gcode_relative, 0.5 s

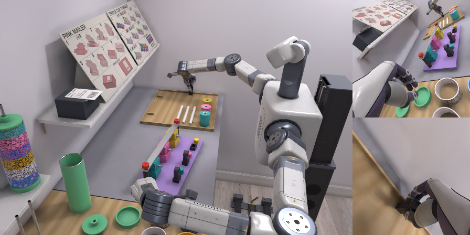R 513 -716 48, -33 -5 -94, 13 -99 0, 13, tips 15 32 124, 23 60 125, 6 59 125, -10 40 63, -21 39 57. L 490 424 172, 17 -29 -94, -47 81 -34, 5, tips 15 -37 124, 24 -57 125, 6 -56 126, -10 -40 66, -22 -39 60. Base. Camera 290 1060 861, 15 -85 -50, -98 -18 1

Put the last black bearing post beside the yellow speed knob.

T1 G91 G1 X-7.0 Y57.8 Z41.0 A0.0 B0.0 C6.4 S0.3
T1 M100 (index) 0.5 -0.9 -0.1
T1 M100 (middle) 0.2 -1.0 -0.3
T1 M100 (ring) 0.2 -0.1 -3.8
T1 M100 (little) -0.6 0.9 -3.7
